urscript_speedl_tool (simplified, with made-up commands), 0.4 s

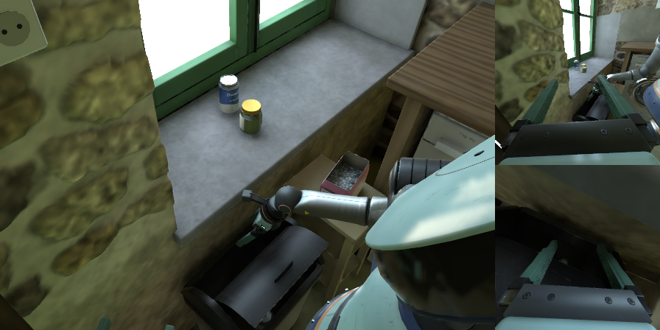R 17 1015 673, -44 88 18, 38 0 92, 79. L -140 573 215, 13 7 99, 99 -5 -13, 80. Camera 1500, 1 74 68, 100 -2 0

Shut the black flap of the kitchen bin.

right: speedl(in_tool([-0.096, -0.067, -0.120, 0.10, -0.13, -0.08]), a=5)
right: rq_move(172)
left: speedl(in_tool([0.000, 0.000, 0.000, 0.00, 0.00, 0.00]), a=5)
left: rq_move(0)
